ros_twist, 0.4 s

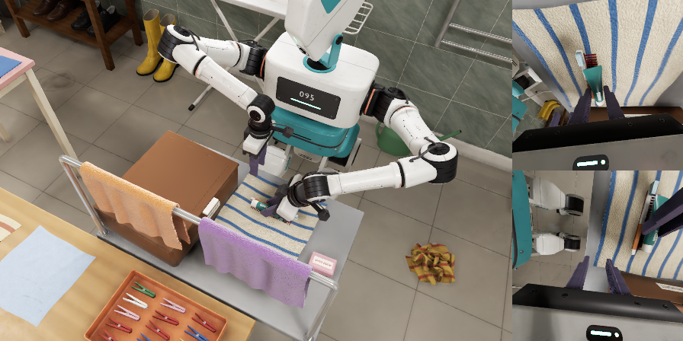R 324 -74 58, 0 0 -100, 100 0 0, 40. L 441 20 41, -9 -50 -86, 99 0 -11, 30. Base. Camera 1050 234 1066, -56 -24 -79, -44 90 4

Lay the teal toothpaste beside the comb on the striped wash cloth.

right_twist: {linear: {x: 0.000, y: 0.000, z: 0.000}, angular: {x: 0.00, y: 0.00, z: 0.00}}
right_gripper: {position: 0.040}
left_twist: {linear: {x: 0.001, y: -0.001, z: -0.011}, angular: {x: 0.00, y: 0.00, z: 0.00}}
left_gripper: {position: 0.028}
cmd_vel: {linear: {x: 0.000, y: 0.000}, angular: {z: 0.000}}
